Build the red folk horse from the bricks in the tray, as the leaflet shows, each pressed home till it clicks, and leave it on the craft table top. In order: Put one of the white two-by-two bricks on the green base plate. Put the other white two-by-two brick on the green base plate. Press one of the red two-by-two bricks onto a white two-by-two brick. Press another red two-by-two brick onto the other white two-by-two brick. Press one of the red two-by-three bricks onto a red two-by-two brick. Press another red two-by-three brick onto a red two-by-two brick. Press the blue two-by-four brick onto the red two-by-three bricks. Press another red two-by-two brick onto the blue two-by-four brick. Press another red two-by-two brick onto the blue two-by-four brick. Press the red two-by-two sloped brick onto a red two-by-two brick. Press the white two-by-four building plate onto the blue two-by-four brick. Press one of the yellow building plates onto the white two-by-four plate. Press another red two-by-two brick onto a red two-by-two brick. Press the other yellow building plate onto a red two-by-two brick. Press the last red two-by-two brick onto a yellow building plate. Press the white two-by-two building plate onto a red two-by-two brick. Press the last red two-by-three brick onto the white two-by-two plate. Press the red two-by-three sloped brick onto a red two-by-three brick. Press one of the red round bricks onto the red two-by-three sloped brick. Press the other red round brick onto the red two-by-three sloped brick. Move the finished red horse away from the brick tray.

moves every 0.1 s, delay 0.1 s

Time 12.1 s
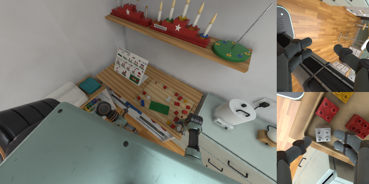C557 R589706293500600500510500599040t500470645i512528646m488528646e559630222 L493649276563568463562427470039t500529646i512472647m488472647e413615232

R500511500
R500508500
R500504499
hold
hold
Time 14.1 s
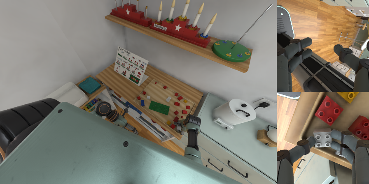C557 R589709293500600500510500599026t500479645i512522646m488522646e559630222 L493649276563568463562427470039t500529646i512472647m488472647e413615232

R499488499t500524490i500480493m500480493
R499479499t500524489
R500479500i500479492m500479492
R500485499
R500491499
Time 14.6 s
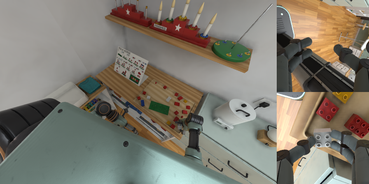C557 R589701293500600500510500599025t500479645i512521646m488521646e558630221 L493649276563568463562427470039t500529646i512472647m488472647e413615232

hold
hold
hold
B500500502
B501499510
B502497521
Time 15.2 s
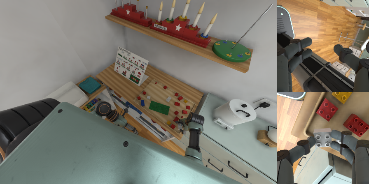C557 R589701293500600500510500599025t500479645i512521646m488521646e558630221 L493649276563568463562427470039t500529646i512472647m488472647e413615232

B503495532
B504493541
B505492550
B506491558
B507490566
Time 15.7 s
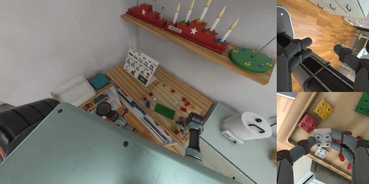C557 R589701293500600500510500599025t500479645i512521646m488521646e558630221 L493649276563568463562427470039t500529646i512472647m488472647e413615232

B507489570
B508489576
B508489577
B508488578
B507488576
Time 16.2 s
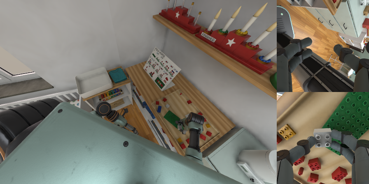C557 R589701293500600500510500599025t500479645i512521646m488521646e558630221 L493649276563568463562427470039t500529646i512472647m488472647e413615232

B508489576
B508489573
B507490567
B506491559
B505492552
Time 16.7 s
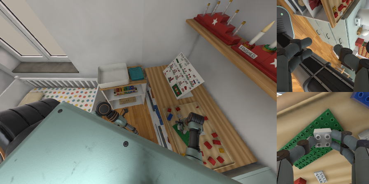C557 R589701293500600500510500599025t500479645i512521646m488521646e558630221 L493649276563568463562427470039t500529646i512472647m488472647e413615232

B504493543
B503495532
B502497522
B501499511
hold
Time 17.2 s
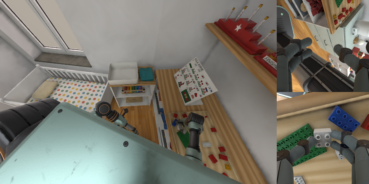C557 R589701293500600500510500599025t500479645i512521646m488521646e558630221 L493649276563568463562427470039t500529646i512472647m488472647e413615232

hold
hold
hold
R502499496500502500500
R509499481500515500500
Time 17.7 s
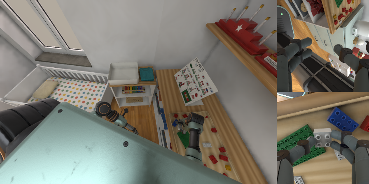C557 R589701293500600500511500599025t500479645i512521646m488521646e558630220 L493649276563568463562427470039t500529646i512472647m488472647e413615232

R517499464500529500500
R521499456500535500500
R522499454500537500500
R521499456501536500500
R521499456500536500500
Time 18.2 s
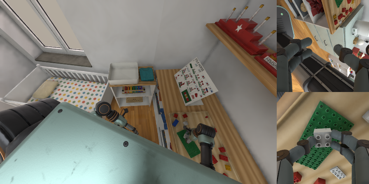C557 R600700271500600500567499574025t500479645i512521646m488521646e570627199 L493649276563568463562427470039t500529646i512472647m488472647e413615232

R518501463500531500500
R515504470500525500500
R511505477500519500500
R508505484500513500500
R504506491500507500500
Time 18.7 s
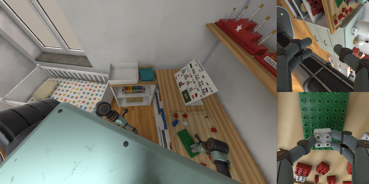C557 R607703256500600500592500539025t500479645i512521646m488521646e580621185 L493649276563568463562427470039t500529646i512472647m488472647e413615232

R501506497
hold
R499500500500500500500
hold
hold
R500501500500501499500
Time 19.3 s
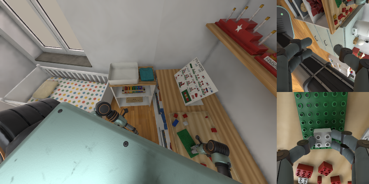C557 R607704255500600500593500537025t500479645i512521646m488521646e580620185 L493649276563568463562427470039t500529646i512472647m488472647e413615232

R499502500
R499503501
R499504501
R499504501
R499503500
